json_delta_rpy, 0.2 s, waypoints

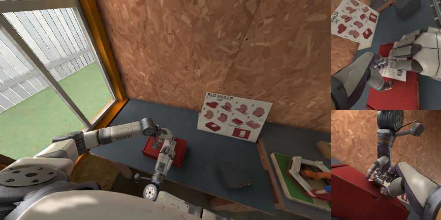R 404 96 101, 85 -8 -53, 52 -5 85, 19, tips 15 28 124, 21 62 126, 4 63 126, -12 63 121, -27 65 109. L 453 118 87, -4 7 -100, -53 84 7, 52, tips 15 -13 124, 21 -80 126, 4 -81 125, -13 -81 122, -27 -83 109. Camera 126 23 750, 67 20 -72, 28 -96 0

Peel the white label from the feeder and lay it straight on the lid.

{"right": {"position": {"x": -7.3, "y": -0.1, "z": -1.0}, "rotation": {"roll": 0.0, "pitch": 0.1, "yaw": 0.0}, "grip": 0.19, "thumb": {"thumb_x": -0.2, "thumb_y": 0.6, "thumb_z": 0.0}, "index": {"index_x": 0.0, "index_y": 0.1, "index_z": 0.0}, "middle": {"middle_x": 0.0, "middle_y": 0.9, "middle_z": -0.7}, "ring": {"ring_x": 0.0, "ring_y": 0.1, "ring_z": 0.0}, "little": {"little_x": 0.3, "little_y": -0.1, "little_z": 0.0}}, "left": {"position": {"x": 0.0, "y": 1.3, "z": -4.1}, "rotation": {"roll": 0.6, "pitch": 0.5, "yaw": 0.0}, "grip": 0.57, "thumb": {"thumb_x": 0.2, "thumb_y": 0.0, "thumb_z": 0.0}, "index": {"index_x": 0.2, "index_y": -2.9, "index_z": 0.1}, "middle": {"middle_x": -0.4, "middle_y": -2.8, "middle_z": 1.0}, "ring": {"ring_x": 0.0, "ring_y": -0.2, "ring_z": 0.0}, "little": {"little_x": 0.0, "little_y": 0.7, "little_z": -0.1}}}
